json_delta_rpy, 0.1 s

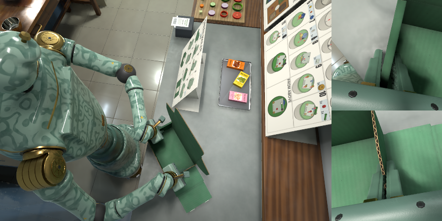R 497 -308 29, 54 18 -82, 32 -95 1, 3. L 422 -80 38, 36 25 -90, 32 -94 -13, 16. Base. Camera 438 -349 975, 3 37 -93, 98 -19 -4

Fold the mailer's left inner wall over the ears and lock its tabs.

{"right": {"grip": 0.00}, "left": {"position": {"x": 0.0, "y": 0.2, "z": -2.6}, "rotation": {"roll": 0.1, "pitch": -0.1, "yaw": 0.1}, "grip": 0.13}}
